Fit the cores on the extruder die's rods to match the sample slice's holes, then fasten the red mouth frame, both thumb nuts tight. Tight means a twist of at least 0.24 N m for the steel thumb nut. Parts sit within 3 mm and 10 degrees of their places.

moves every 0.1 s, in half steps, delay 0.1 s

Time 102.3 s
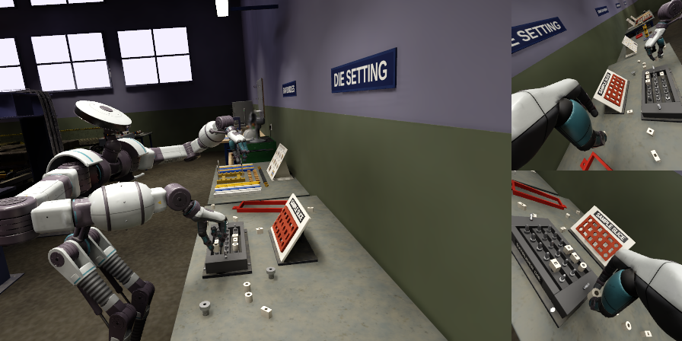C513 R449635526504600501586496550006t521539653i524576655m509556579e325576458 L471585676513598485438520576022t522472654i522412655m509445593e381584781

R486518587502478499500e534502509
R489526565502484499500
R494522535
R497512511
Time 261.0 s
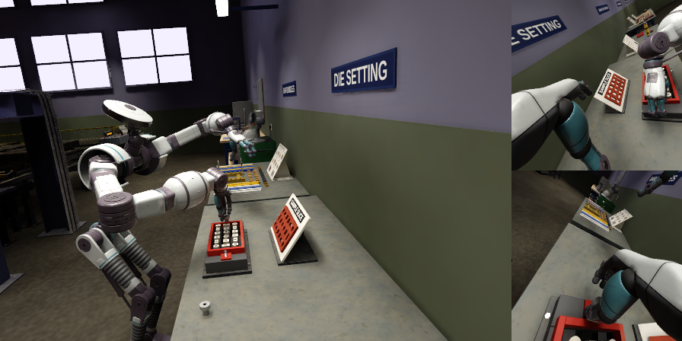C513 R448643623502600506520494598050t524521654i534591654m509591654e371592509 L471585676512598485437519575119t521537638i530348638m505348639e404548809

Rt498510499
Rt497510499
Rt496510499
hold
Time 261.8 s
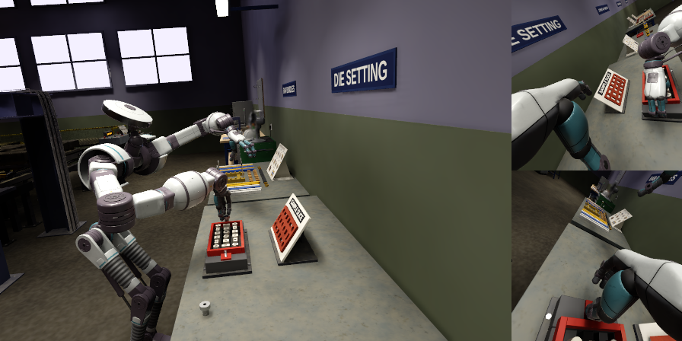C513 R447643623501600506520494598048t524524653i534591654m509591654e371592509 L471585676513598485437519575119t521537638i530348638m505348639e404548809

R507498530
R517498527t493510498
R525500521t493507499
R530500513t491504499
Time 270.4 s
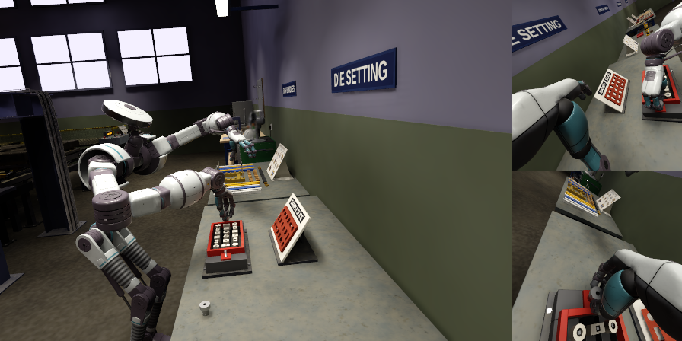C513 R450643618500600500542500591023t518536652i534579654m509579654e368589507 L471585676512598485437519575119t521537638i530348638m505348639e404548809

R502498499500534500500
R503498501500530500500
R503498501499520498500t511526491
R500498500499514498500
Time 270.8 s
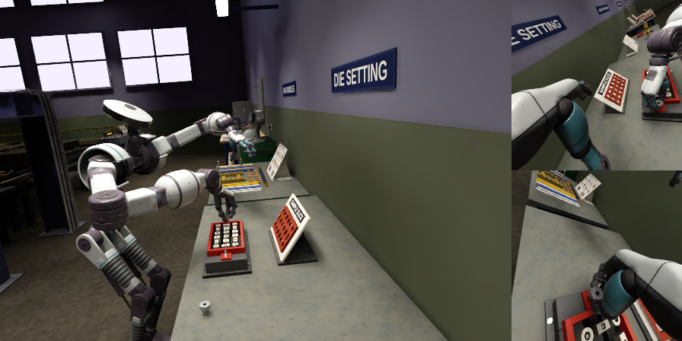C513 R450643617500600500561500579022t516536652i534578654m509579654e366589506 L472585676512598485437519575119t521537638i530348638m505348639e404547809

R500498500500512500500t513526491
R501498502500512500500
R501498502500512500500
R500498500500512500500
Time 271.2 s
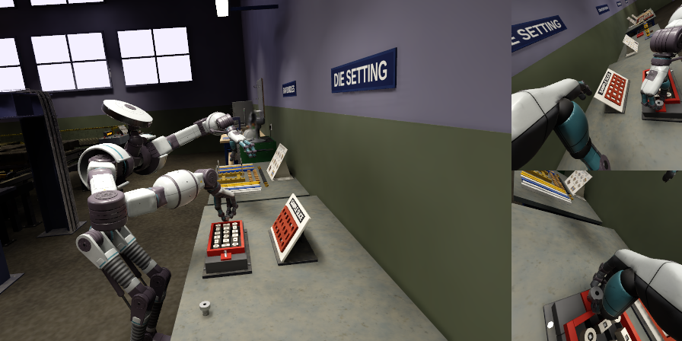C513 R450643617500600500567500574022t516536652i534578654m509579654e365589506 L472585676512598485437519575119t521537638i530348638m505348639e404547809

R500498500500512500500t514526491e499494498
R501498502500514500500
R501498502500514500500t515526491
R501498502500514500500
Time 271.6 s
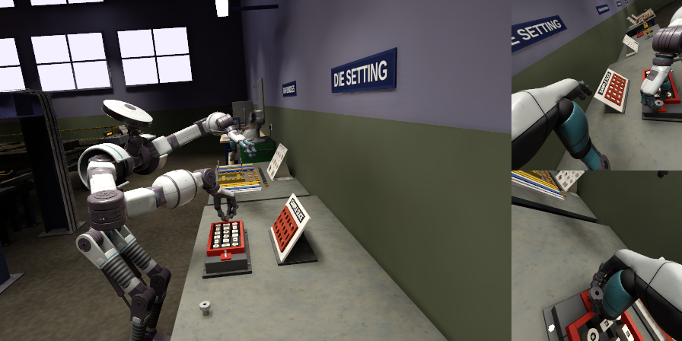C513 R450643617500600501573499568022t516536652i534578654m509579654e365588505 L472585676512598485437519575119t521537638i530348638m505348639e404547809

R501498502499512498500
R499498503497512499500t516527492
R499498503498514501500
R499498503500514500500
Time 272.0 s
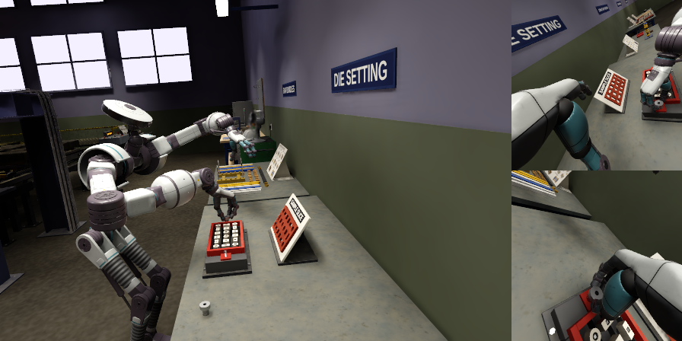C513 R450643617501600500578499563022t516536652i534578654m508579654e365589506 L472585676512598485437519575119t521537638i530348638m505348639e404547809

R499498503500512500500t517527491i497488496
R499498503500512500500
R499498503500514500500
R499498503500514500500t518527491i498487496
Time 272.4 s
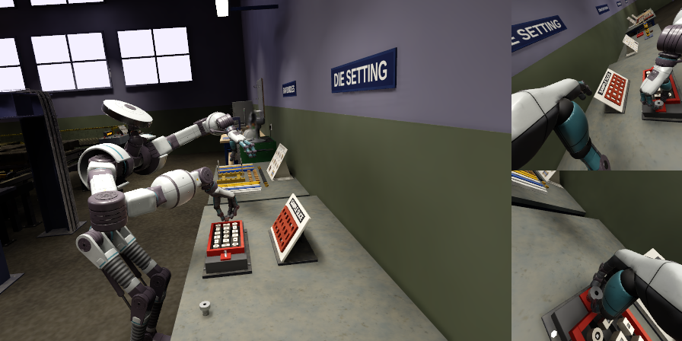C513 R450643617501600500582499557022t516536652i534578654m508578654e365589506 L472585676512598485437519575119t521537638i530348638m505348639e404547809

R499498503500514500500
R499498503500514500500
R498498505500514500500t519527490m500491496
R498498505500512500500i496486495m500492497
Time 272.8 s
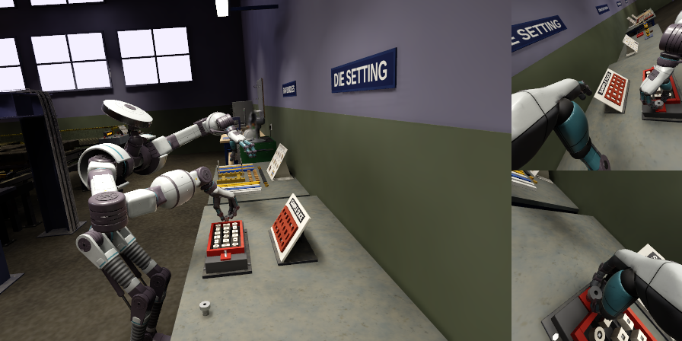C513 R451643617501600500587499549021t517536652i535579654m508576653e365590506 L472585676512598485437519575119t521537638i530348638m505348639e404547809

R498498505500512500500e509496504
R498498505498518501500
R498498505498528501500
R499500503500494500500
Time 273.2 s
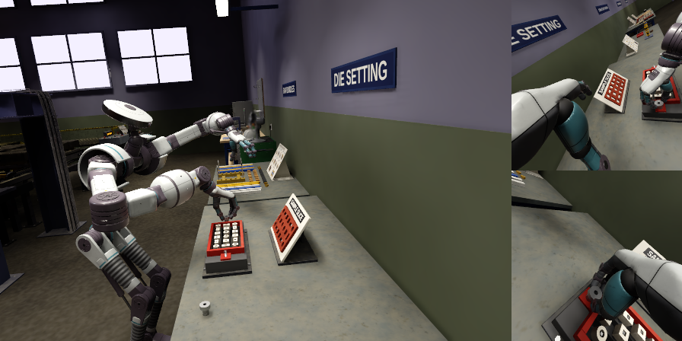C513 R451643617501600500591499542021t517536652i534579654m508576653e367590506 L472585676512598486437519575119t521537638i530348638m505348639e404548809

hold
hold
hold
Rt517527491i497483494m500495498
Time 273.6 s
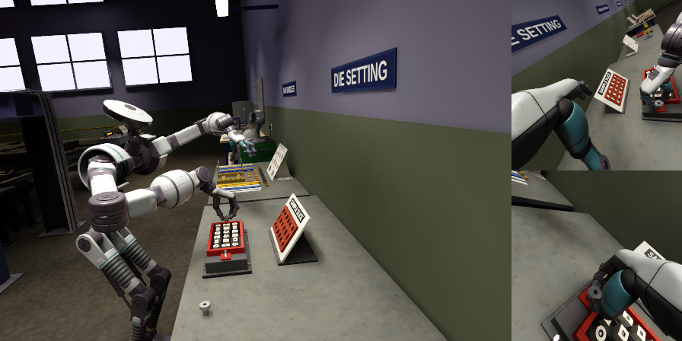C513 R451643616501600500589499545021t519537652i534581654m508575652e366590506 L472585676512598485437519575119t521537638i530348638m505348639e404548809

Rt511517496i498490497m500497499
R498498505t502503500i500498500m500499500
Rt500499500i500501500m500501500
hold
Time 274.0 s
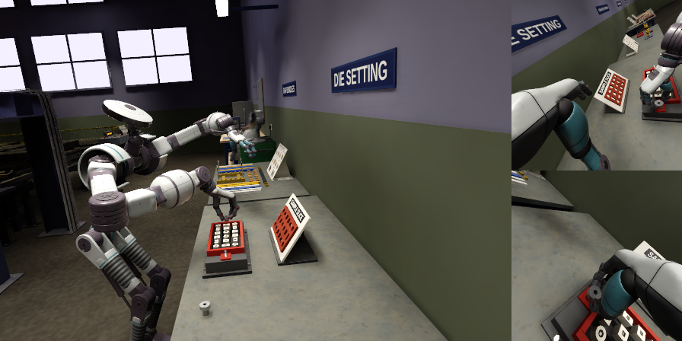C513 R451643617501600500589499545022t519536653i534581654m508575653e366590506 L472585676512598485437519575119t521537638i530348638m505348639e404548809

Ri500501500m500501500
Rt502500500i500501500m500502500
Rt502497500i500505500m500505500
R499498503t503492500i500508500m501513501
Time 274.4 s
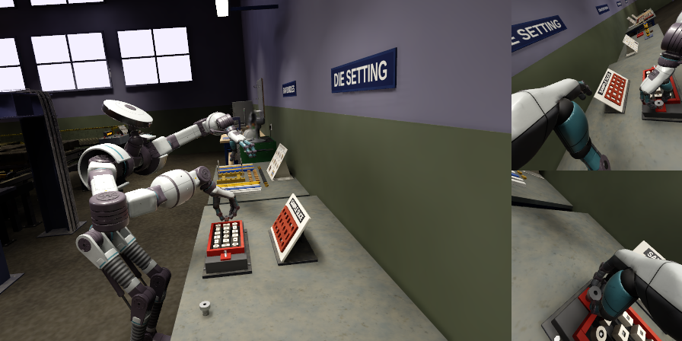C513 R451643617501600500590499544026t518533652i534583654m508577653e366590506 L472585676512598485437519575119t521537638i530348638m505348639e404548809

Rt504491500i500507500m501516501
Rt502494500m501510501
R499498498t501499500i499500500m500502500
R499476498t500500501i500501500m500499500
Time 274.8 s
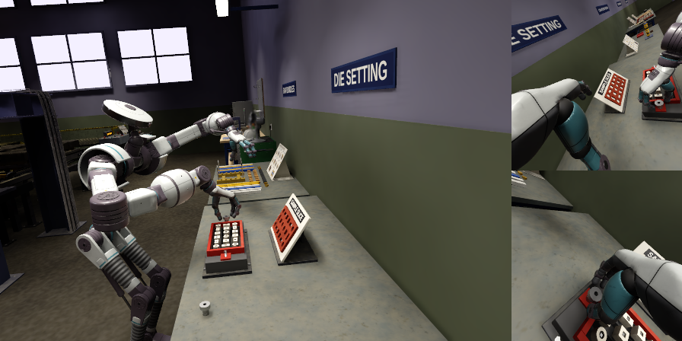C513 R451642617501600500590499544046t522525653i534590654m509592654e366590506 L472585676512598485437519575119t521537638i530348638m505348639e404548809

R500452496
R498446462i500501500
R496454425e436466466
R495470398500498500500m500500501e416468461
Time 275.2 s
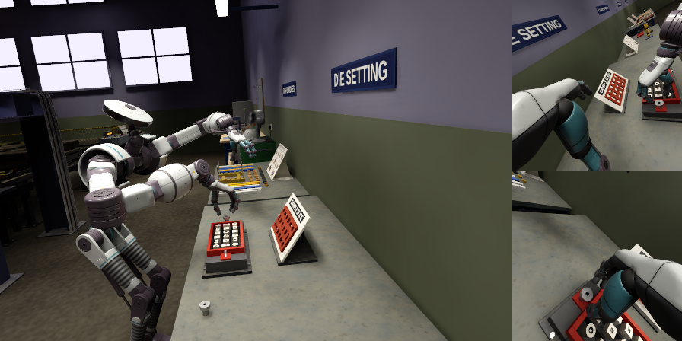C513 R450634612501600500590499544046t522525653i534591654m509591654e364586505 L472585677512598485437519575119t521537638i530348638m505348639e404548809

R495484389e407478462
R496496386501498502500e408486468
R497502388501498502500e413488474
R497502388500498500500e419486480
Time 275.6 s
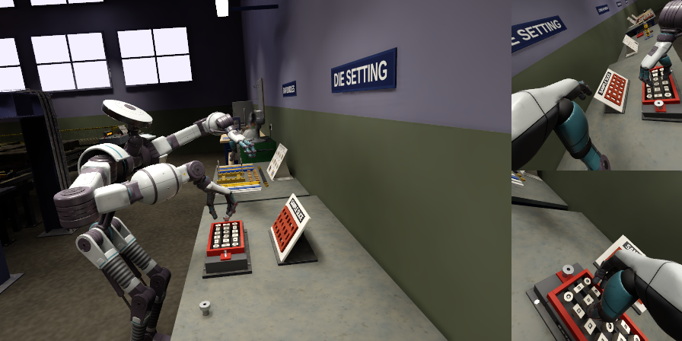C513 R449631589501600500589499546046t522525653i533591654m509591655e345581497 L471585676513598485437519575119t521537638i530348638m505348639e404548809

R495504389500498500500
R495506389500498500500
R494510387498498501500
R497510388498498501500
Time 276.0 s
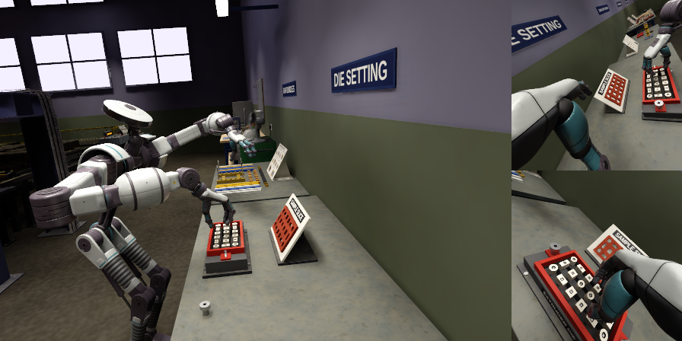C513 R448632565501600501588499547046t522525653i533591654m509591655e328579494 L471585676513598485437519575119t521537638i530348638m505348639e404548809

R497510388
R496512391500498500500
R495514389
R497514388498498501500
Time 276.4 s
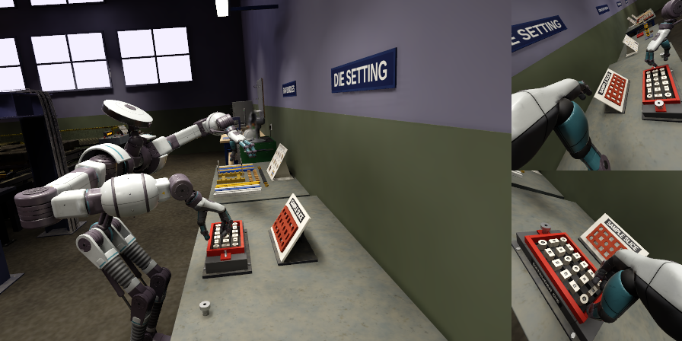C513 R446634542501600501587499549046t522525653i533591654m509591655e317578493 L472585676513598485437519575119t521537638i530348638m505348639e404548809

R495516389
R496516391498498501500
R496518391
R496520391500498500500
